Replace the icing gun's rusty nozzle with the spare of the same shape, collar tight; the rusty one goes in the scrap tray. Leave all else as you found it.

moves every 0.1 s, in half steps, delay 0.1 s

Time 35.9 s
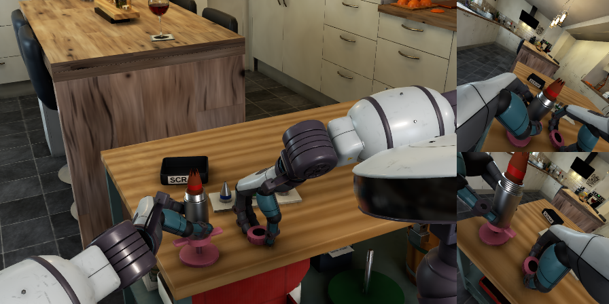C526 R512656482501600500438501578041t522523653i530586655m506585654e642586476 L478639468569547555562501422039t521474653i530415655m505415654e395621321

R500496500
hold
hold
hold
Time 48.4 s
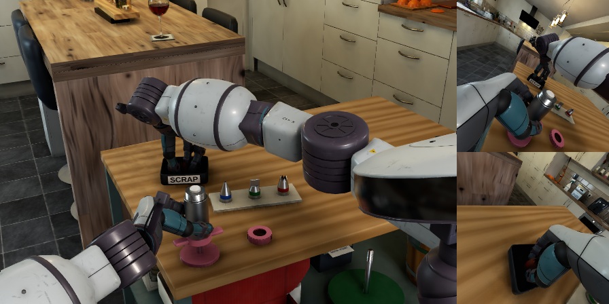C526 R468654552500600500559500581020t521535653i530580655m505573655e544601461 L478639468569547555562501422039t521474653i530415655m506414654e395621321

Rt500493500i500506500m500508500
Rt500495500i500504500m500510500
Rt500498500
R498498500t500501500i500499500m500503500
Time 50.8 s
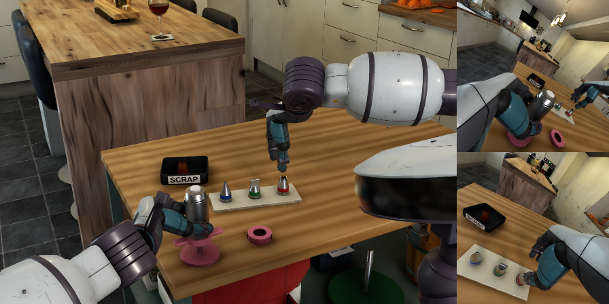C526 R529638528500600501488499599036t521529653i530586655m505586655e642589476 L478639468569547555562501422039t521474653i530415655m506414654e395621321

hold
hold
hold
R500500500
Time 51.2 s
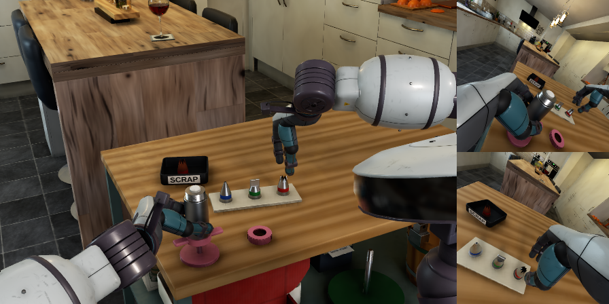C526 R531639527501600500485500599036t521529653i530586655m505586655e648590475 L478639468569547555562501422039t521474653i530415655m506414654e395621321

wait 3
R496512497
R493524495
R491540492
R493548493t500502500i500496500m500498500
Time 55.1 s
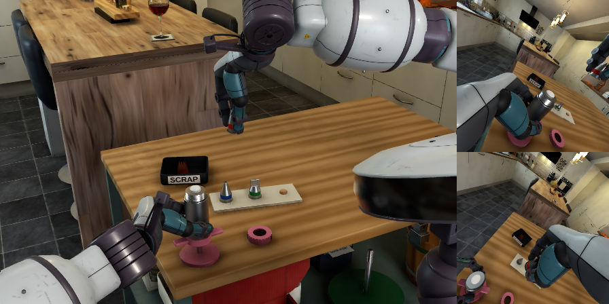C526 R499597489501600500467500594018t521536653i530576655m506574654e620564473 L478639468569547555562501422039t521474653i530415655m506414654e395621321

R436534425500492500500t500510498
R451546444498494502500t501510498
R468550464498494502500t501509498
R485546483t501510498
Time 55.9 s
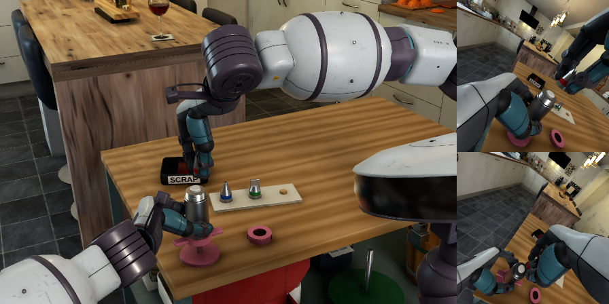C526 R484610471501600500461500592018t521536653i530576655m506574654e606566474 L478639468569547555562501422039t521474653i530415655m506414654e395621321

hold
hold
R500502500
R496506499
R494510497
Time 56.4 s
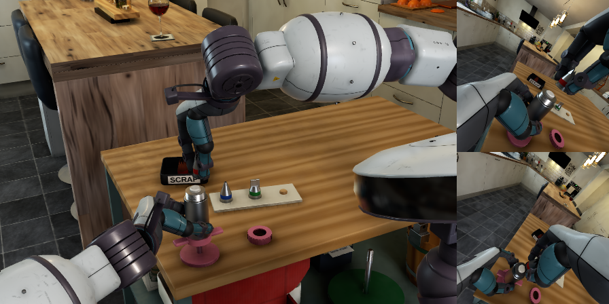C526 R484611471501600500461500592018t521536653i530576655m506574654e606567474 L478639468569547555562501422039t521474653i530415655m506414654e395621321

R492510497
R494510497
R494510497
R494510497
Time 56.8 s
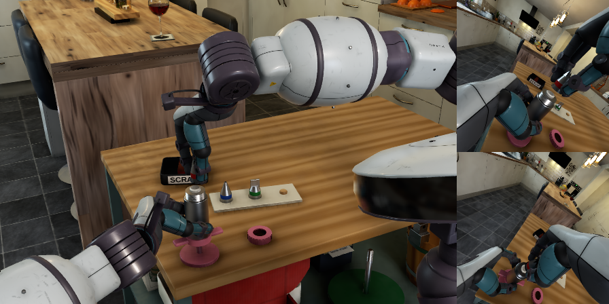C526 R483613470501600500461501592018t521536653i530576655m506574654e605567474 L478639468569547555562501422039t521474653i530415655m506414654e395621321

R494510497
R494510497
R494510497
R496512497
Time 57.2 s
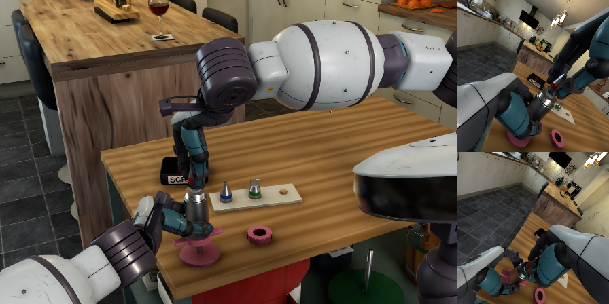C526 R482615469501600500461500592018t521536653i530576655m506574654e603568474 L478639468569547555562501422039t521474653i530415655m506414654e395621321

R498512500
R500512500
R500512500
R500514500
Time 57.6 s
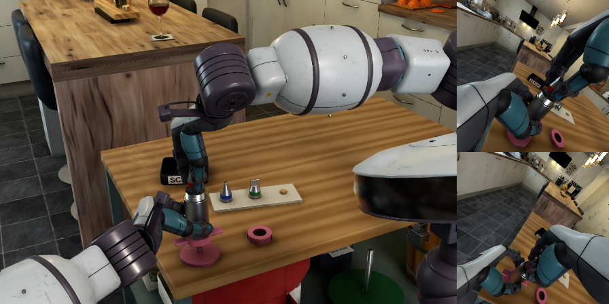C526 R481617469501600500461500592018t521536653i530576655m506574654e603569475 L478639468569547555562501422039t521474653i530415655m506414654e395621321

R500512500e502500500
R500500500t502511498i500492498
hold
Rt502511497
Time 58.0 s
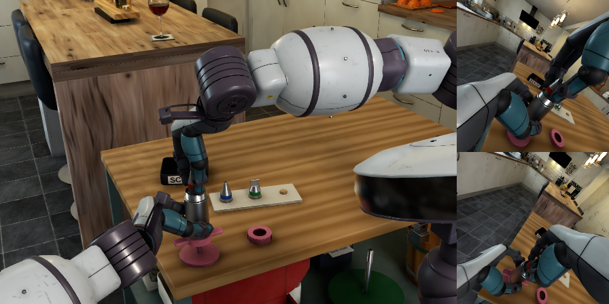C526 R482618469501600500461500592018t521536653i530576655m506574654e603569475 L478639468569547555562501422039t521474653i530415655m506414654e395621321

hold
hold
hold
Rt501506498i500495498m500498499
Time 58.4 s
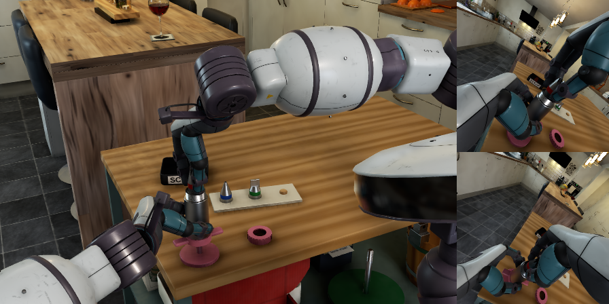C526 R481618469501600500461500592018t521536653i530576655m506574654e603569475 L478639468569547555562501422039t521474653i530415655m506414654e395621321

Rt500501500i500499500m500499500
Rt500499500i500501500m500501500
hold
Ri500501500m500502500
Rt500499500i500501500m500502500
Rt500496500i500505500m500505500
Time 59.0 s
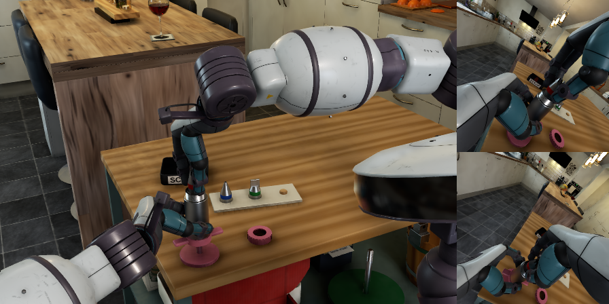C526 R482618469501600500461500592021t521534653i531577655m506575655e603569475 L478639468569547555562501422039t521474653i530415655m506414654e395621321

Rt500494500i499508500m500508500
Rt500497500i499506500
Rt501500500i500502500
R500494500t501500500i500501499m500502500
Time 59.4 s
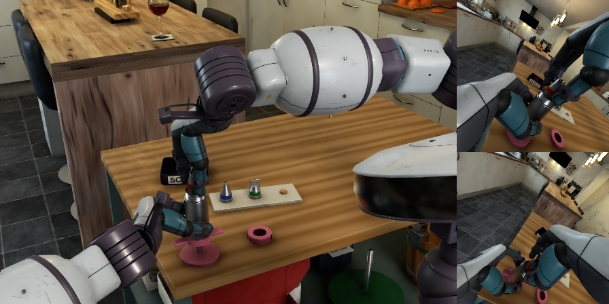C526 R482618469501600500461500592033t521530653i530584655m506583655e603569475 L478639468569547555562501422039t521474653i530415655m506414654e395621321

R500482500t500497500i500504499m500505500
R500464500t500493500i500508500m500508500
R500446500t500490500i500510500m500510500
R511448504t500489500i500511500m500511500
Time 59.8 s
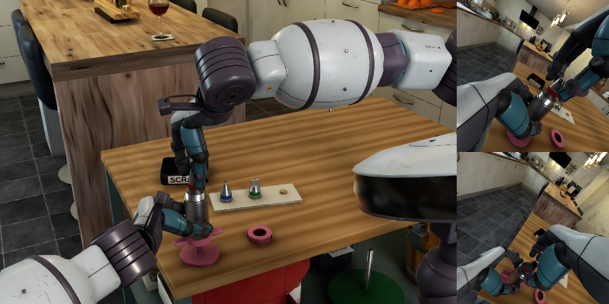C526 R482613469501600500461501592043t521526653i530590655m506590655e603567474 L478639468569547555562501422039t521474653i530415655m506414654e395621321

R538480515
R566520528
R579548535
R579562533
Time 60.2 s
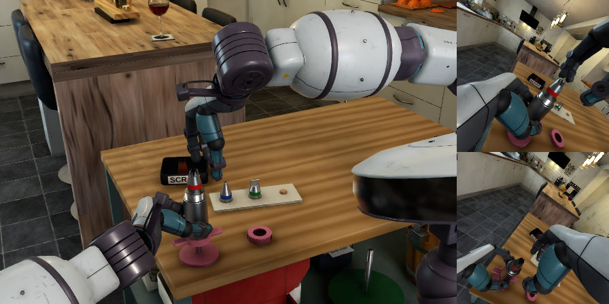C526 R490611473501600500461500592061t521517653i530599654m506599655e610567474 L478639468569547555562501422039t521474653i530415655m506414654e395621321

R572570529
R568574529
R564580526
R557582523500500500500e561546501
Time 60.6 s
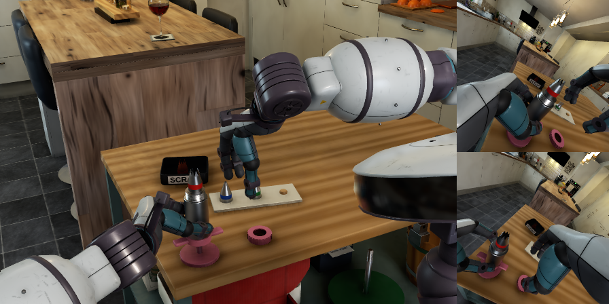C526 R505625479501600500460500592061t521517653i530599654m506599655e627577476 L478639468569547555562501422039t521474653i530415655m506414654e395621321

R543578518e551536499
R530568512e533532500
R515552507
R506534503
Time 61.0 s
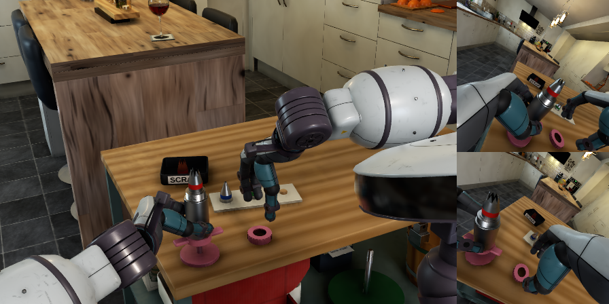C526 R514640482500600500460500592061t521517653i530599654m506599655e638585477 L478639468569547555562501422039t521474653i530415655m506414654e395621321

R502516502
R500504500
hold
hold
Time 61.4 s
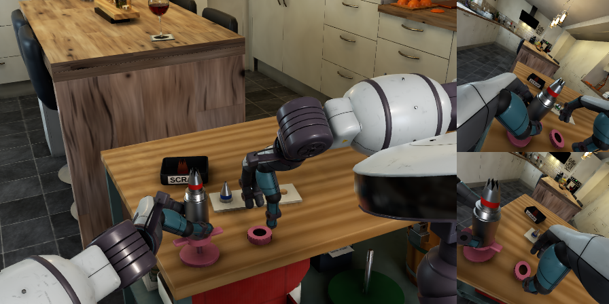C526 R514644482501600500460500592061t521517653i530599654m506599655e639588477 L478639468569547555562501422039t521474653i530415655m506414654e395621321

hold
R496516499
R492534499t500503500i500498500m500498500
R490548498t500507500i500495500m500495500
R494546501t500506500m500495500
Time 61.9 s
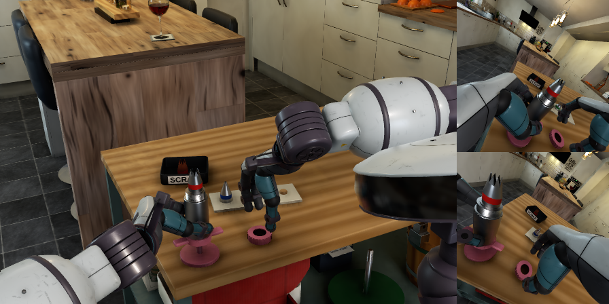C526 R514646482501600500460500592061t521517653i530599654m506599655e638589478 L478639468569547555562501422039t521474653i530415655m506414654e395621321

R496540499t500505500i500495500m500495500
R500530500t500504500i500495500m500495500
R500516498i500495500m500495500
Rt500498500i500496500m500495500
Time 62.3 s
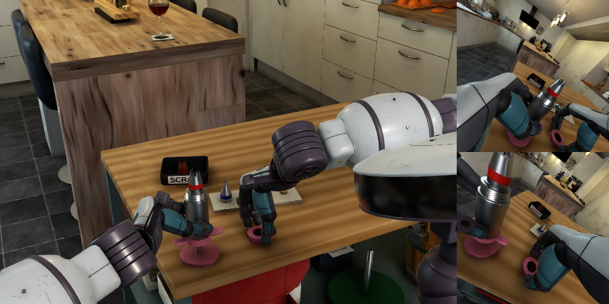C526 R513654482501600500460500592049t521523653i530593654m506593655e636594479 L478639468569547555562501422039t521474653i530415655m506414654e395621321

Rt500499500i500501500m500499500
Rt501507499i500498499m500499499
Rt501515498i500494499m500498499
Rt501518497i500490498m500496498
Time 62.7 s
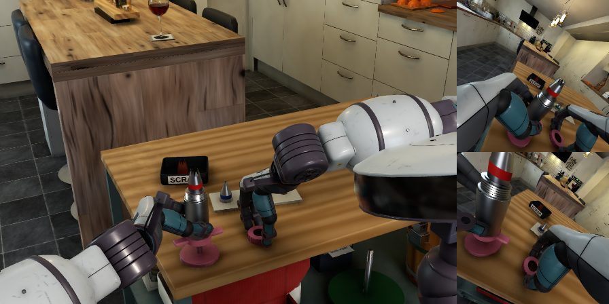C526 R513656482501600500460500592046t521523653i530591654m506589655e637594479 L478639468569547555562501422039t521474653i530415655m506414654e395621321

Rt501515497m500495498
R500488500t501515497i499489498m501493498
R500472500
R498450500e501470496
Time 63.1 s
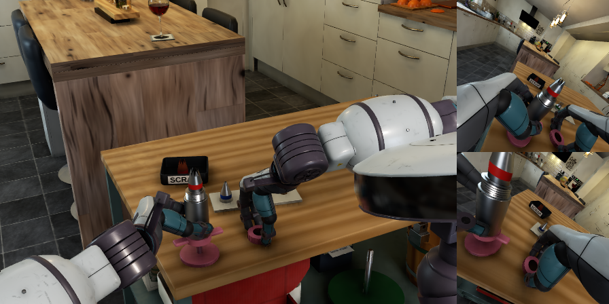C526 R513655482501600500460500592042t522527653i530590654m505590654e637594479 L478639468569547555562501422039t521474653i530415655m506414654e395621321

R496434499t501512498i500492499m500495500e497460493
R492414499e491454492
R489404496e489452492
R483398493t501515497i500491499m500494499e481446490
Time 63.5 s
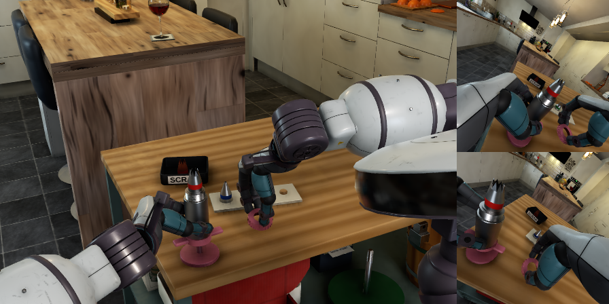C526 R512642482500600500460500592032t522532653i530584654m506585654e636587477 L478639468569547555562501422039t521474653i530415655m506414654e395620321

R476398489
R466400486t501510498i500494499m500496499
R459406482
R449412480
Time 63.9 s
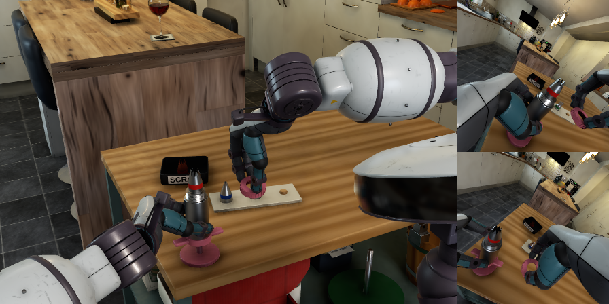C526 R507621480500600500460500592031t521531653i530583654m506584654e631576476 L478639468569547555562501422039t521474653i530415655m506414654e395621321

R441420477t501511498e435450490
R432434471e427452489
R425448468e421458488
R430472471e426472491
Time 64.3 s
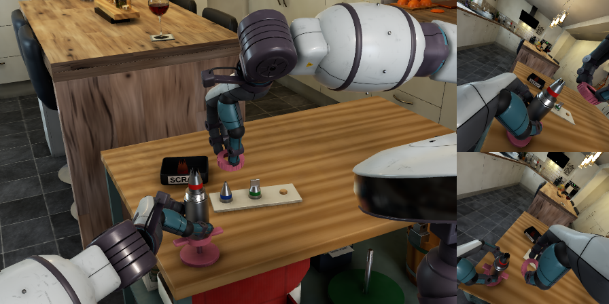C526 R496605475501600500460500592031t521531653i530583654m506584654e618566474 L478639468569547555562501422039t521474653i530415655m506414654e395621322

R441492477
R462510487t502512497
R477518492
R491514496 Lt501468491m500511496
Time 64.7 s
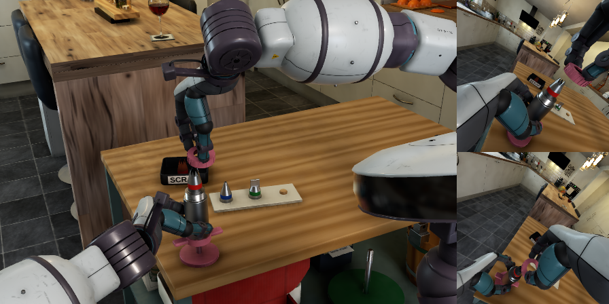C526 R483601470501600500460500592031t521531653i530583654m506584654e605562472 L478639468569547555562501422039t521474653i530415655m506415654e395621321

hold
hold
hold
hold
R497504504494500499500
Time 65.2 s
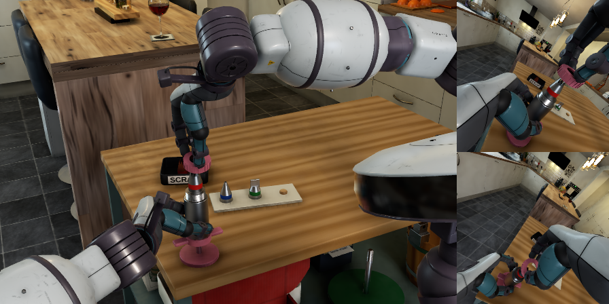C526 R482603470501600500460500592031t522531653i530583654m506584654e604563472 L478639468569547555562501422039t521474653i529415655m506415654e395621321

R495510505491500496500
R491518506483500495500
R491522506479500494500
R493522507479500494500
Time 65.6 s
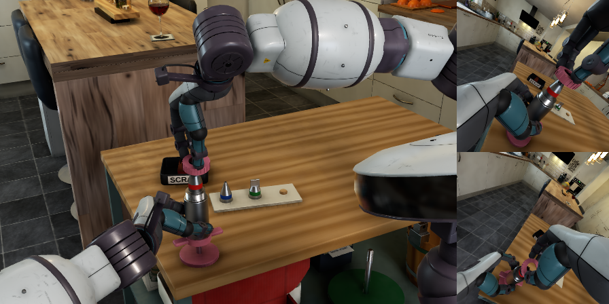C526 R481605470503600494461507592031t522531653i530583654m506584654e602565473 L478639468569547555562500422039t521474653i529415655m506415654e395621321

R497522508481500494500
R499522504489500496500
R500524502
R500514500
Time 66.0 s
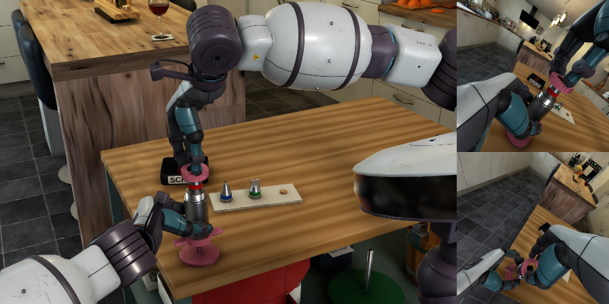C526 R481610471507598481461521590031t522531653i530583654m506584654e600570475 L478639468569547555562500422039t521474653i529415655m506415654e395621321

hold
hold
hold
hold
R498502498
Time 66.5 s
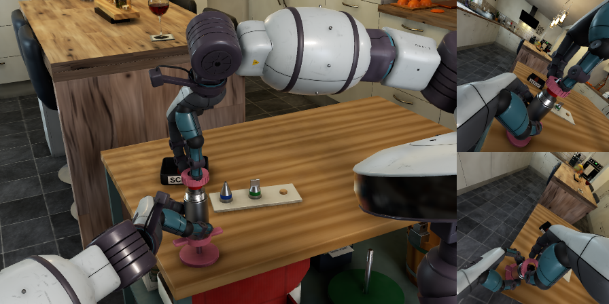C526 R481612471507598481461520590031t522531653i530583654m506584654e600570475 L478639468569547555562500422039t521474653i529415655m506415654e395621321

R498508498
R498512498
R500512500
R500512500
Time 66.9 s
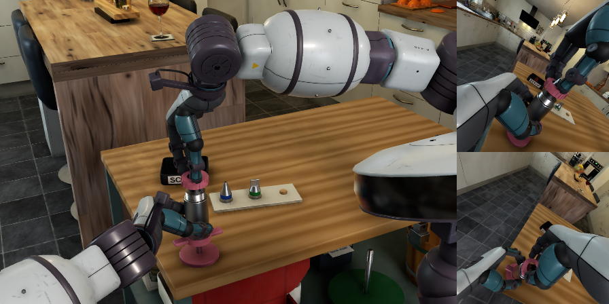C526 R480613470507598481461520590031t522531653i530583654m506584654e600571475 L478639468569547555562500422039t521474653i529415655m506415654e395621321

R500512500
R498512500
R500512500
R500512500
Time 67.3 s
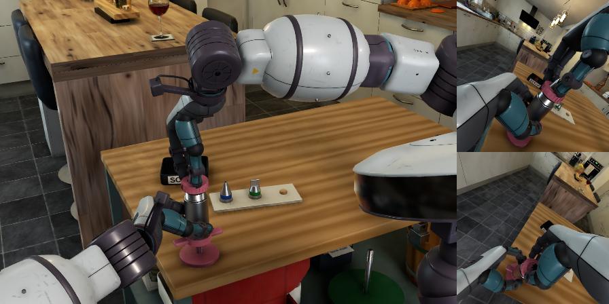C526 R480615470507598481461520590031t522531653i530583654m506584654e600572476 L478639468569547555562500422039t521474653i529415655m506415654e395621321

R500512500
R500512500
R500512502
R500500500t501514497i499493498m500496499
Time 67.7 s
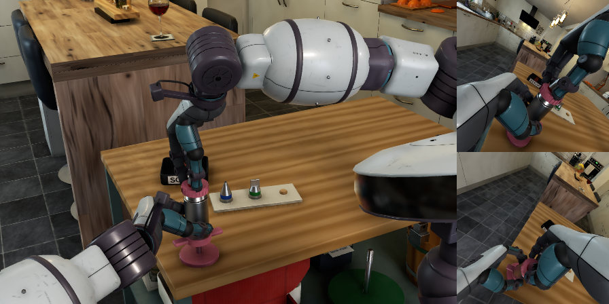C526 R480617470507598481461520590031t522531653i530583654m506584654e600573476 L478639468569547555562500422039t521474653i529415655m506415654e395621321

hold
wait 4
R500500502t501508498i500496499m500498499
Rt500501500i500499500m500499500
Rt500499500i500501500m500501500
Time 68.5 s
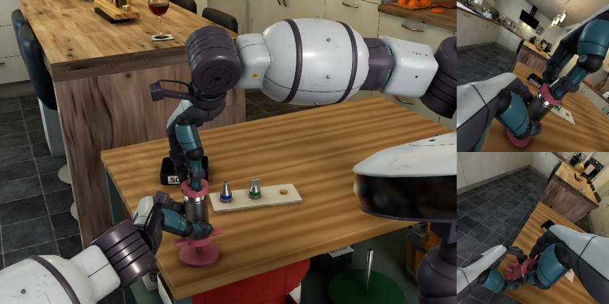C526 R480617470507598481461520590032t522531653i529583654m506584654e600573476 L478639468569547555562500422039t521474653i529415655m506415654e395621321

R500498500
Rt500499500i500501500m500502500
Rt500499500i500502500m500502500
Rt500495500i500505500m500504500
Rt500492500i500509500m500508500
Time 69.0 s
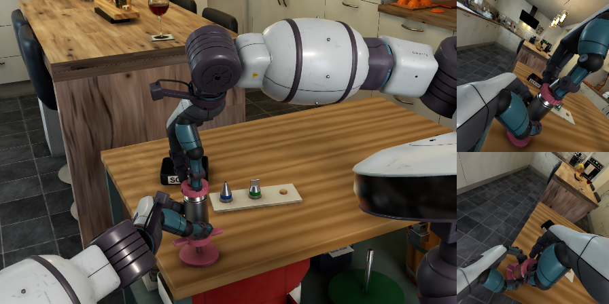C526 R480617470507598481461520590035t522530653i530585654m506586654e600573476 L478639468569547555562500422039t521474653i529415655m506415654e395621321

Rt499490500i500511500m500510500
Rt499492500m500509500
hold
Ri500502500
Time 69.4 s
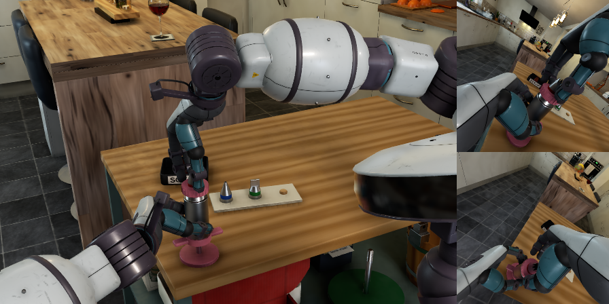C526 R480617470507598481461520590055t521520653i530596654m506596654e600573476 L478639468569547555562500422039t521474653i529415655m506415654e395621321

hold
hold
R502500500500498500500
R503500496504492503500
R503502494509486506500
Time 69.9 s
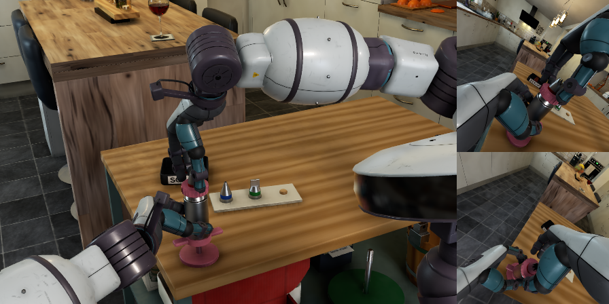C526 R480617470507598481460520590059t521518653i530598654m505598654e600573476 L478639468569547555562500422039t521474653i529415655m506415654e395621321

R504504491515480507500
R504506491517476509500
R502506490519476510500
R503506494517478509500
